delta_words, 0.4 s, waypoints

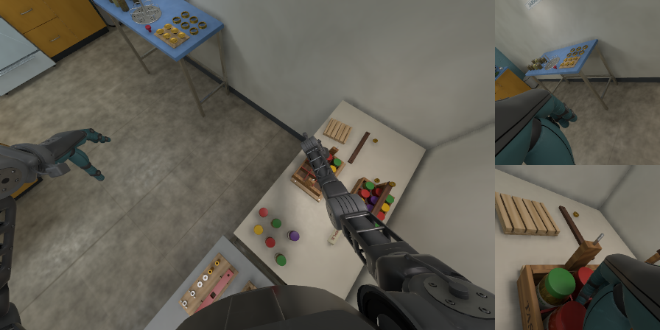R 403 898 372, 1 100 -1, 100 -1 8, 26, tips 15 17 125, 15 71 126, 6 45 62, -10 43 56. L -411 431 178, 0 100 0, 18 0 -98, 96, tips 15 12 123, 21 -106 124, 4 -106 125, -13 -107 122. Base. Camera 1781, 0 94 34, 100 0 0

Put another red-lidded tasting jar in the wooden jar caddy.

R right 0 open 16t500490500i500513500m500498506r500499505 L right 0 B500500500
